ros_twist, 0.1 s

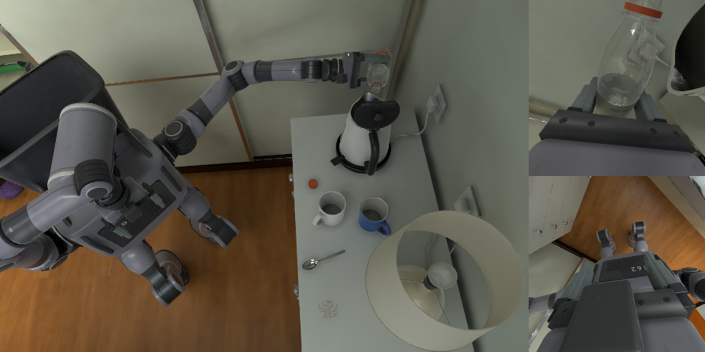R 279 18 1089, 0 0 -100, 0 -100 0, 94. L 416 794 1021, 74 66 -8, 18 -31 -93, 61. Camera 773 88 1843, -41 24 -88, 70 70 -13

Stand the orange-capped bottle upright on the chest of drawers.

right_twist: {linear: {x: 0.000, y: 0.000, z: 0.000}, angular: {x: 0.00, y: 0.00, z: 0.00}}
right_gripper: {position: 0.094}
left_twist: {linear: {x: -0.089, y: -0.077, z: 0.013}, angular: {x: -0.57, y: -0.35, z: 0.04}}
left_gripper: {position: 0.054}
